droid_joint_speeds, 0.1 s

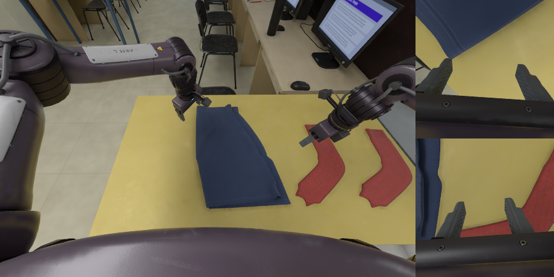R joints 71 79 -67 110 -84 -2 92, 451 -363 265, 17 9 -98, 47 -88 0, 55. L joints 101 16 -113 75 -65 1 21, 620 72 241, 28 -1 -96, -73 64 -22, 90. Torso joints 695. Base. Head 0 55. Camera 128 -2 740, 57 0 -82, 0 -100 0

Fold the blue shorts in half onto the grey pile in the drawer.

[0.34, -0.29, -0.47, 0.03, -0.01, -0.02, -0.38, 0.47, -0.02, 0.03, 0.17, 0.28, -0.28, -0.01, 0.68, 0.23, -0.006, 0.000, 0.000, 0.00, 0.00, 0.00]
